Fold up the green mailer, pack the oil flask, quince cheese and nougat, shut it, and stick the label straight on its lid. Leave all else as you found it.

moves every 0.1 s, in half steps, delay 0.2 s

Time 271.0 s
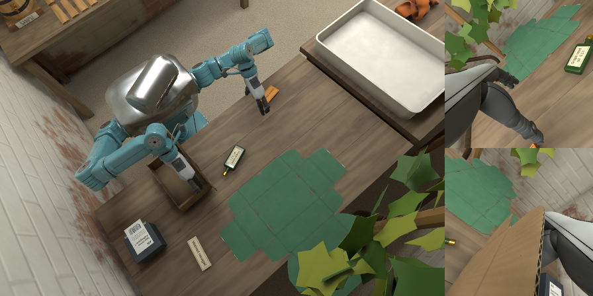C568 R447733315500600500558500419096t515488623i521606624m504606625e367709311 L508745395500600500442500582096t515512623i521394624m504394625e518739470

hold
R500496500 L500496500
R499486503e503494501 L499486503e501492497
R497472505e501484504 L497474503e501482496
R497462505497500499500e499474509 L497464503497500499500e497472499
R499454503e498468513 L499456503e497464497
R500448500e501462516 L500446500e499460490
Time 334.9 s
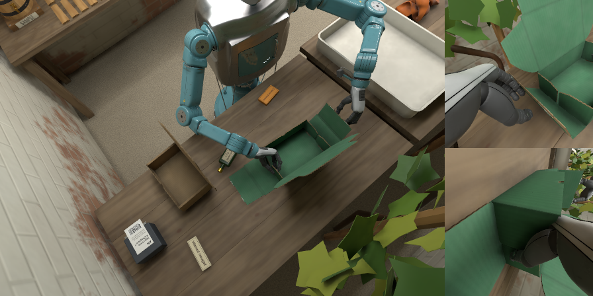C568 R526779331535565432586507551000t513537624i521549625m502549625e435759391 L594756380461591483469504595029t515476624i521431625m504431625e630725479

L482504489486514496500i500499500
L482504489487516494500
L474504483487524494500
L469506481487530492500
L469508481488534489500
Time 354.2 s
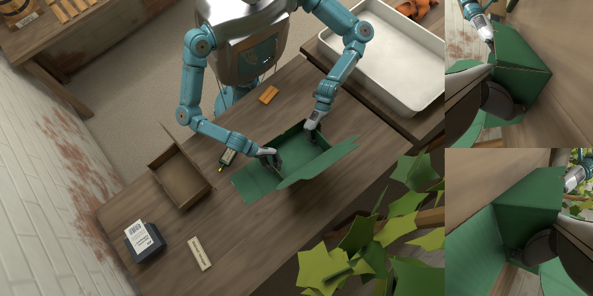C568 R526779331533564431587507548000t515539624i521550624m504550625e435759392 L573781368529584455579506561005t511464624i521445625m504442625e618735463

Rt505532483i498483490m501488494
R500524500501500502500t503526488i499487493m499491495
R500526500t502521491i499490495m500492496
R501526496501500502500t502518493i497493497m502494497
R501528496503500503500t502517494i495496498m502495498
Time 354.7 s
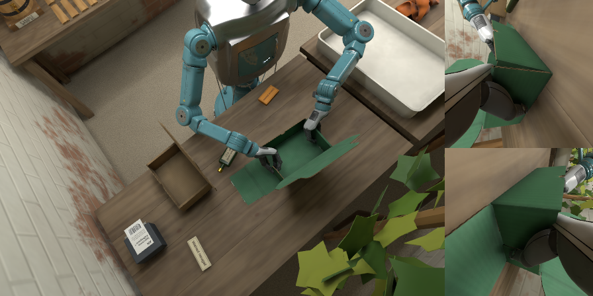C568 R526779332533565431587507548000t515538624i523550624m503550625e435759392 L573781368529584455579506561005t511464624i521445625m504442625e618735463

R502528493503500503500t502515495
R504528492503500503500t503513496i500495498m500495498
R505528490503500503500t503512496i500496499
R505528490503498501500i500497499
hold
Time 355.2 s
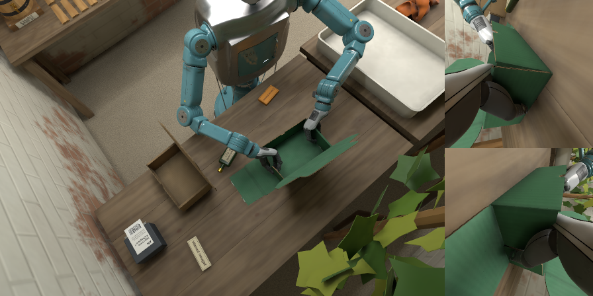C568 R526780331530568434588508548000t513537624i521550623m504551625e436758391 L573781368529584455579506561005t511464624i521445625m504442625e618735463

R501522496500500500500t502511497m501496499
Ri500497499
hold
Ri500498499
Rt502513496i499496499m500495498 Lt501490496i500506497m501504498
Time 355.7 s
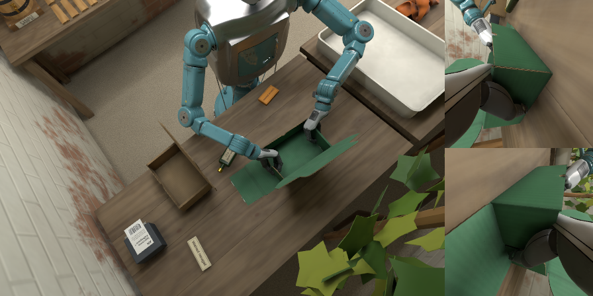C568 R527781331529571436587508548000t514537624i521550624m504551625e438758390 L573781368529584455579506561005t511464624i521445625m504442625e618735463

R501520496495498497500t503517494i499493497m500494497 Lt502485495i499509496m501505498
R503518495492498496500t503518494m500493497 L504508501i499510496
R503516495492500496500t503518493 Lt502484494m500506497
R503516495492500494500
L503512501t502485495
L503518501
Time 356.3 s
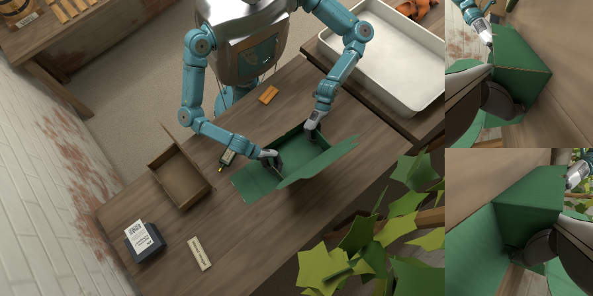C568 R527781330530569434587508548000t515538624i521550624m504551626e438758390 L573781368529584455579506561004t511463624i520445624m504443625e618735463

L504522501
L505528503
L505530503
L505532503t506482494m500504499
L505534503
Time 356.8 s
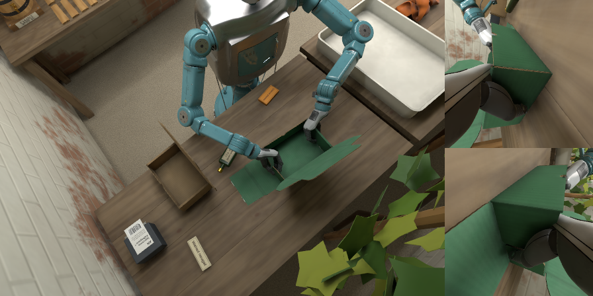C568 R527781330531568433588507548000t515538624i521550624m504551626e437758390 L573782368529584455579506562004t510464624i520446624m504443624e618735463

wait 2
R503514495t501509497i500496498m500496498 L504518501t508473488i500515493m501507496
R503510495t501500500i500499500m500499500 L504506501t509465482i499520490m501510495e506496504
R501504496t500499500i500501500m500501500 L504504501t509465482m501511495
R499494498t500499500i500502500m500502500 Lt508465482i497521490
R494456508497500497500t499499500i500503500m500503500 L503504501i497521489m500511494
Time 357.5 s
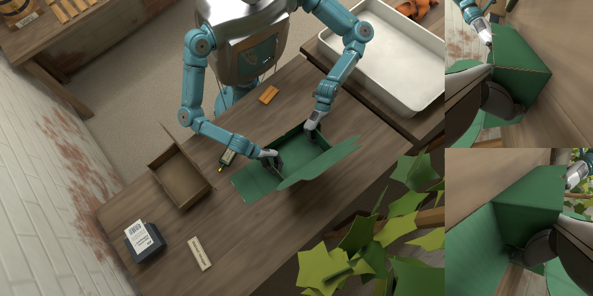C568 R527781330531568434587507548000t515537624i521550624m503551626e437759390 L573781368529585455579505562003t512463623i523446624m505443624e618735462

R490420520499502498500t500498500i500503500m500503500
R489418518509512495500t500492500i500510501m500512500
R490438508517522494500t500488500i500515501m500515499 L506504504
R492458494522528495500 L514504525497496499500
R492472490523530494500t500495500i500508501m501507500e521502493 L526504546497492499500
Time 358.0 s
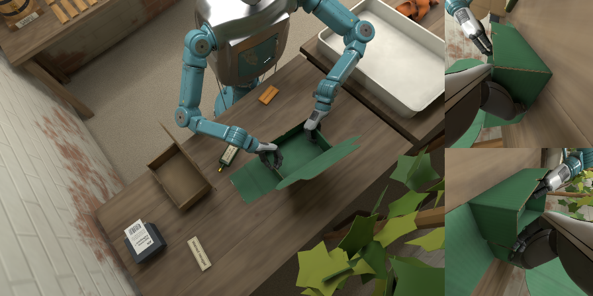C568 R525767333529569433589505545008t515533624i521555624m503556626e435756388 L574781368529584455579506561003t512462623i522445624m505443625e619734463

R494480487523530493500 L532504559498492501500
R496486487523530493500i500502500 L534504560500492500500
R495488485523530494500i500501500 L534504558499492498500
R495490485523530494500 L531504555497492499500
R494492483523530494500 L526504546499492498500
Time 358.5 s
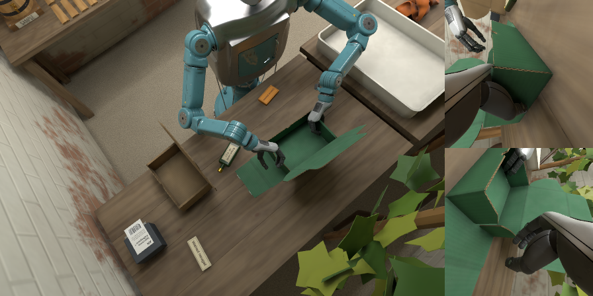C568 R522760331517580443598493519030t515524624i521569626m504569626e439755386 L580781379532584456575506566003t511462623i522446624m505443625e624735474

R494494483523530494500 L519506534499494498500
R494496483523530493500 L510514518
R494496483523530493500 L504522507
R494496481522530495500 L502524506
R496498480522530495500
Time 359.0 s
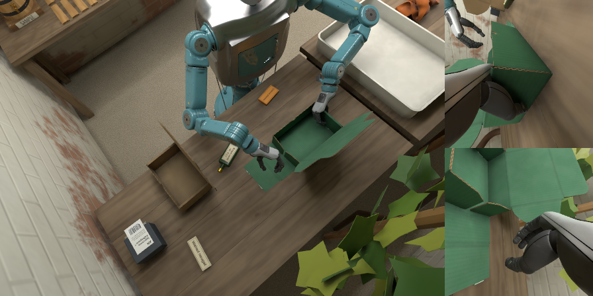C568 R520758327508591459598486489031t515524624i521569625m504569626e444754384 L585781389534584458571506570003t511462623i522446624m505443624e627735484

R494502481521532493500
R494502481521532493500
R491502480521532493500
R489506480519532494500
R489508480517532494500 L504522505
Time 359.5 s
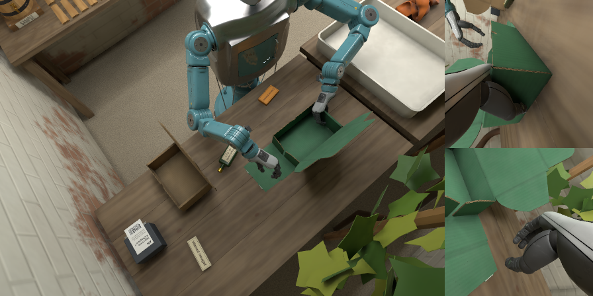C568 R518758323505597476590485458031t515524624i521569625m504569626e449753382 L585782389534584458571506570003t511462623i522446624m504443624e627735484

R489512478517534494500
R484518478515536495500
R481526479511536496500
R479538480506536498500
R476550478502538499500
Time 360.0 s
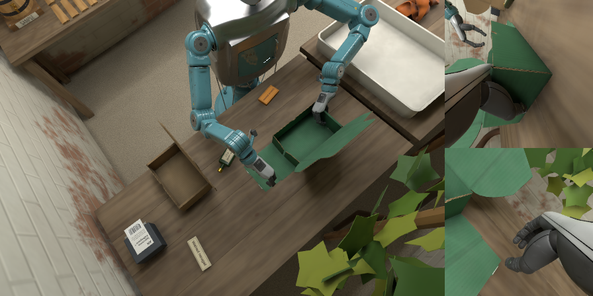C568 R515760318506599491571490431031t515524624i521569625m504569626e452753382 L585782389534584458571506570003t511462623i522446624m504443624e627735484

R474566479500536500500
R477574482500532500500
R488566489501518502500
R496548495501506502500
R500526500
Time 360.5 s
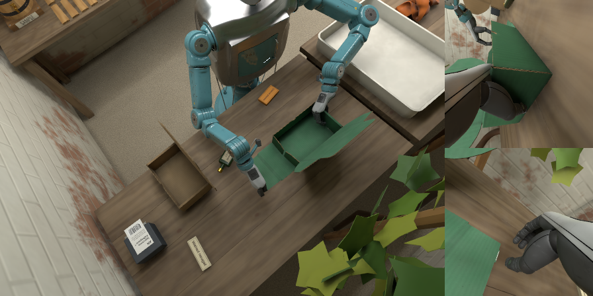C568 R508775313505600493545491411031t515524624i521569625m504569626e452759388 L585782389534584458571506570003t511462623i522446624m504443624e627735484

hold
R502502499
hold
R500502500
R495508504500502500500
R489514506500504500500
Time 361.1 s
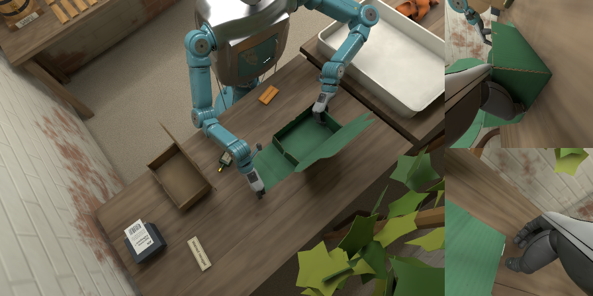C568 R507781313504600493542492410031t515524624i521569625m504569626e451761390 L585782389534584458571506570003t511462623i522446624m504443624e627735484

R496510506
R506504506
R511504509
R511504509t501500500
R508504506
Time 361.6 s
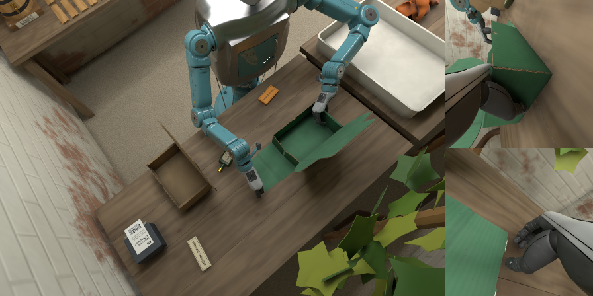C568 R507783314504600493541492409030t514524624i521569625m504569626e450762391 L585782389534584458571506570003t511462623i522446624m504443624e627735484

hold
Rt502499500
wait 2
R504502501
hold
R502500499501500497500t502499501
R502496499504500494500
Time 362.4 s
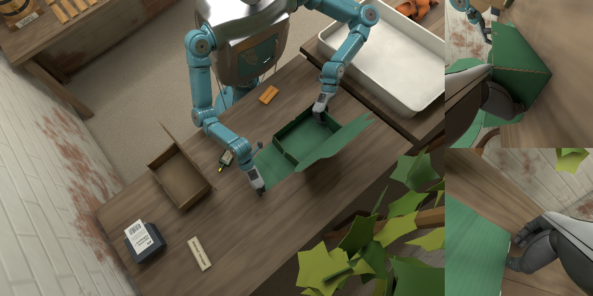C568 R508783316504600493541492409030t515525624i521569625m504569626e451763392 L585782389534584458571506570003t511462623i522446624m504443624e627735484

R501492497510500491500
R501492496515500487500
R499494496517500486500t503498500
R499492496517500488500
R501490496517500488500
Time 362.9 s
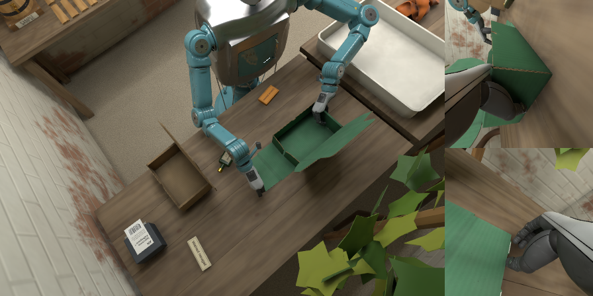C568 R508782316510599499541495409030t514525625i521569625m504569626e451762391 L585782389534584458571506570003t511462623i522446624m504443624e627735484

R503490497518498490500
R503490497520498489500t504498501
R503492497520498489500
R504490499520498491500
R506488500521498493500
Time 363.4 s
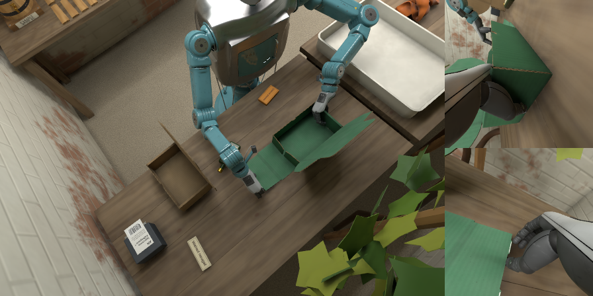C568 R508779315521597515542506409030t514524624i521569625m504569626e453758387 L585782389534584458571506570003t511462623i522446624m504443624e627735484

R509486501519496494500t505498500
R509486501519496494500
R514480504527492498500
R521474506530484501500
R528468510527476504500
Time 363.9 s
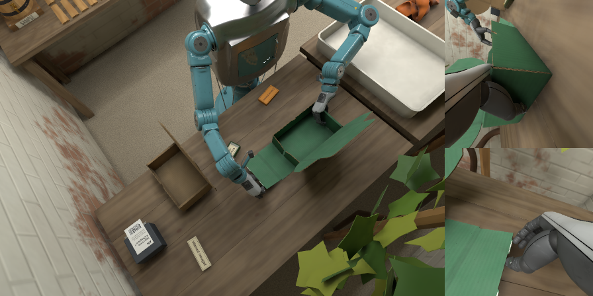C568 R509775316526591533545518413030t514525624i521569625m504569626e456752382 L585782389534584458571506570003t511462623i522446624m504443624e627735484

R530466513518470503500
R522464516502468499500
R516462518489470491500
R523462524480478483500
R528468529477488482500t499501500
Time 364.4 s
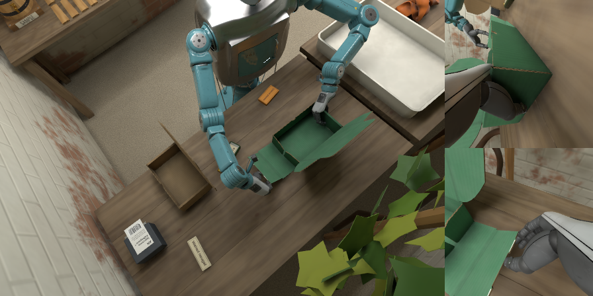C568 R514766319515583553563533430031t517523625i521570625m504569626e464737373 L585782389534584458571506570003t511462623i522446624m504443624e627735484

R521482520486494488500t497501500
R509494508494498496500
Rt497501500
hold
R503500501499498498500
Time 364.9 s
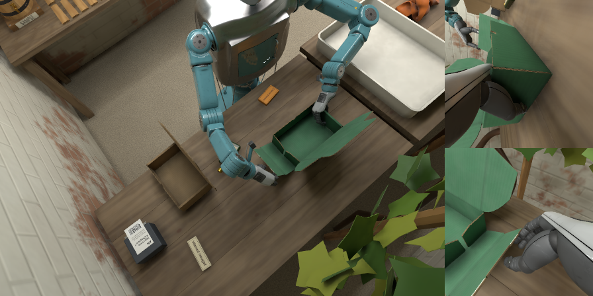C568 R519760324520588542573515434031t517524625i521570625m504569626e463744377 L585782389534584458571507570003t511462623i522446624m504443624e627735484

R516488516491492490500i501499500
R529480532481486481500
R535482543478480478500
R531490543478478478500
R524498534484480482500
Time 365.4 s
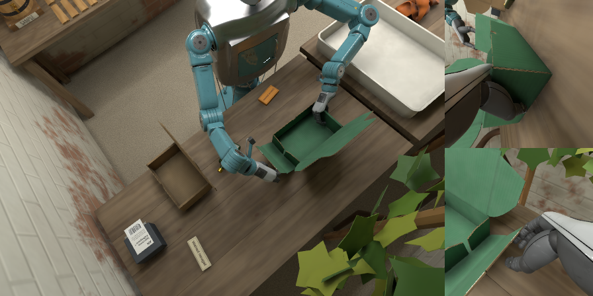C568 R522757327524590537577505437030t515524625i521569625m504569626e462748379 L585782389534584458571507570003t511462623i522446624m504443624e627735484

R516502524489484487500
R513502519492486488500
R513502519492484488500i500501500
R516504524490476489500
R522504529488468489500i499501500
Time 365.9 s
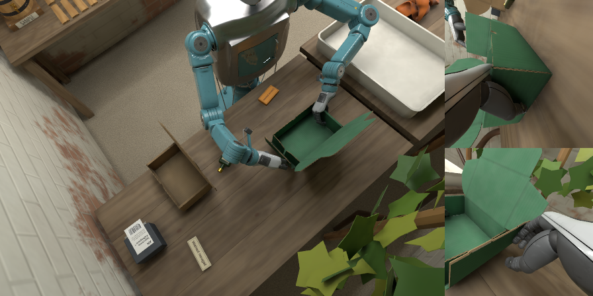C568 R528756335533590528586484451030t515524625i522569625m504569626e462755384 L585782389534584458571507570003t511462623i522446624m504443624e627735484

R523506531487466492500
R521506531485466492500
R521508531485464492500
R523510531485464494500e520498502
R520510529485464494500i501500500
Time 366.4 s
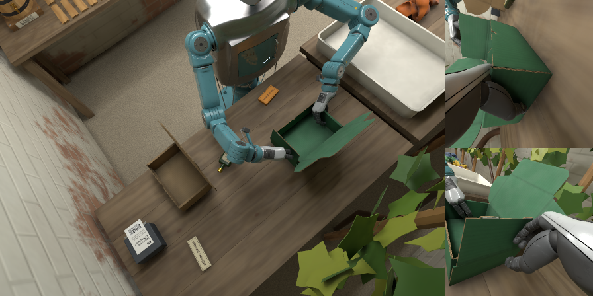C568 R532757343534590527593472478030t515524625i520569625m504569626e463756386 L585782389534584458571507570003t511462623i522446624m504443624e627735484

R518512528485464494500
R519516527485464494500i501503500e501490491
R521520527486464496500e501486489 L503522503
R518524517484466501500i501506501e509482489
R518526509481468506500i501505501e517478486
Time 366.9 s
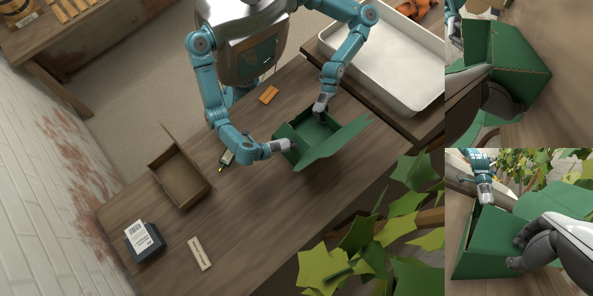C568 R537759351531592524593465514028t515524625i521565624m504569626e466755385 L585782389534584458571506570003t511462623i522446624m504443624e627735484

R514524504481470513500i501504501e520476485
R509522501480472515500i500500501m500504501
R508518499480474517500i499498500
R508518498481476519500m499505502e515468482
R506518498482478521500e511466482
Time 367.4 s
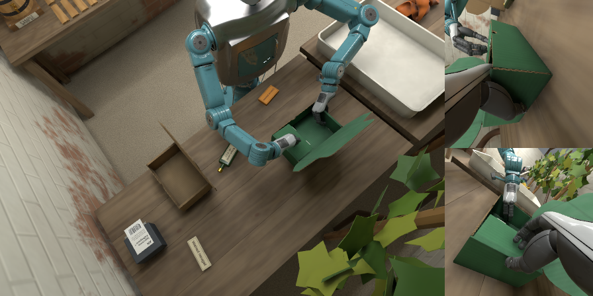C568 R540764353519597515586476546030t515524625i522572626m504567624e470749381 L585782389534584458571506570003t511462623i522446624m504443624e627735484

R503518497483482520500e510470486
R503524497487490517500m500502501
R504534499491496511500
R502542499m501500501
R499546498
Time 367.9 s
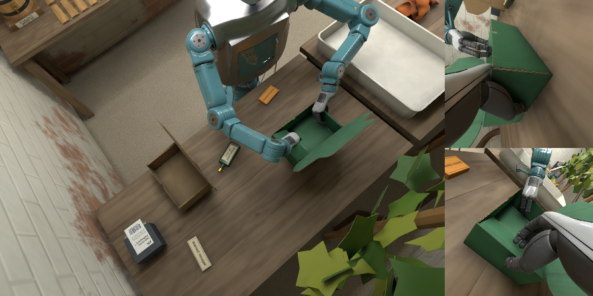C568 R541768353502600502578497563031t515524625i521569625m503571626e474742378 L585782389534584458571506570003t511462623i522446624m504443624e627735484

R499544496m500498500
R499540496
R499526498i501498500m500498499
Rm500498499
R501504497
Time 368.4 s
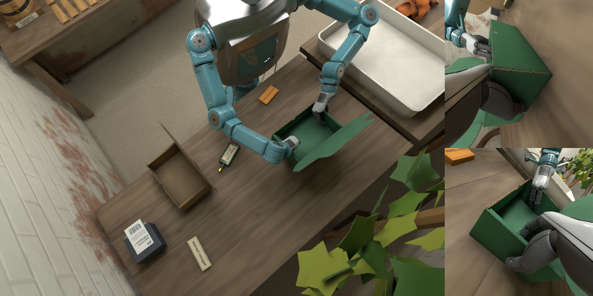C568 R541778353500600500577500563032t515524625i521570625m504571626e474745380 L585782389534584458571506570003t511462623i522446624m504443624e627735484

Ri500498500
hold
Rt500504500i499499500
R499502498t500506500
R499502498497502497500
R497500499489504493500t501513496i500490497m500495498
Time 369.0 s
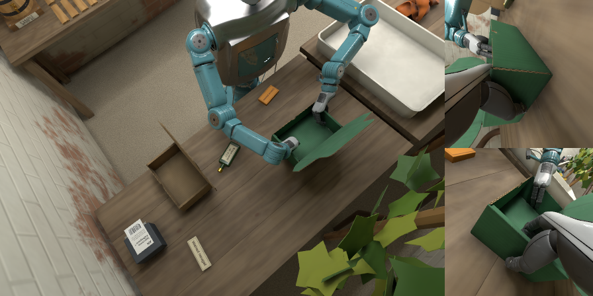C568 R541779353500600500578500563030t515525625i521570626m504570625e474745380 L585782389534584458571506570003t511462623i522446624m504443624e627735484

R496500501484504488500t503526490i499481494m500490496
R496500501482504483500t504536483i499474490m501486494
R496500499479504482500t504534485i499476491m501488496
R496500499479504482500t505534485i499477492
R496498501479504482500m500491497
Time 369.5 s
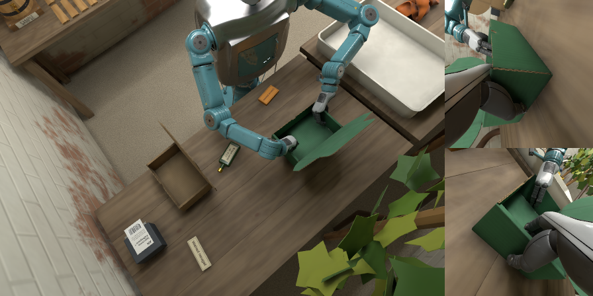C568 R540779352508599489579500561021t515530624i521566624m504566624e467751382 L585782389534584458571507570003t511462623i522446624m504443624e627735484

R499500503479504482500t505530486i500483494m500493498
R499500504479502482500t505529486i500485494m500494499
R499500504481502481500i500484494m500493498
R499500504484504482500t505530486i499483493m500491497
R499500503484502484500t505530485i500481492m500490496
